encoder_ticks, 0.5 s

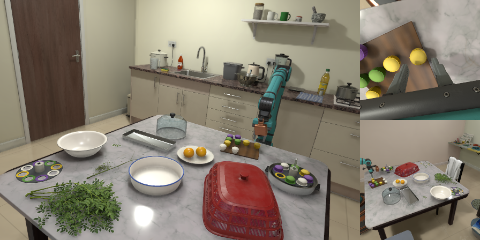R joints -24 -26 134 0 71 0, 350 130 78, 0 1 -100, -40 92 1, 48. Base. Camera 1602 875 654, -59 -73 -34, -79 60 9
1775,1755,3578,2053,2857,2051,48,0,0,2048

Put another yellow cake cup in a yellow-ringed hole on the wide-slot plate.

1781,1756,3596,2049,2838,2046,47,0,0,2048
